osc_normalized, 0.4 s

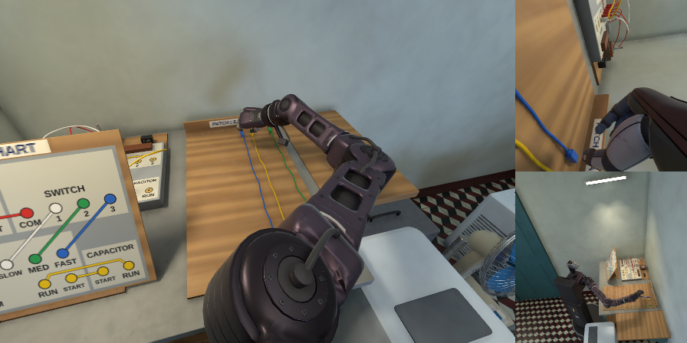R 213 -727 71, 29 -59 -75, 96 23 19, 11, tips 13 22 104, 13 56 105, 5 37 62, -8 34 55, -18 33 50. Base. Head -80 42. Camera 63 -86 485, 13 -73 -67, -98 -17 0

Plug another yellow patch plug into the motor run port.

[-0.130, -0.154, -0.010, -0.353, 0.097, 0.242, 0.72, 0.000, 0.000, 0.000, 0.000, 0.000, 0.000, 0.000, 0.000, 0.000, 0.000, 0.000, 0.000, 0.000, 0.000, 0.000, 0.000, 0.000, 0.000, 0.000, 0.000]
